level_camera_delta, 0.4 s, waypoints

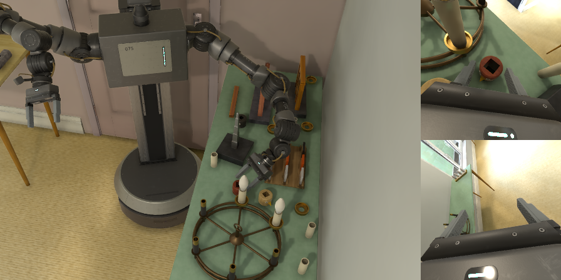R -561 1045 1050, 10 58 -81, -90 40 18, 110. L 151 1411 1073, -68 64 -35, -46 0 89, 65. Base. Camera 1467, 1 73 68, 100 -1 0

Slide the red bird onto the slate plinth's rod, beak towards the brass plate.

R500500500 L485514493500500500500
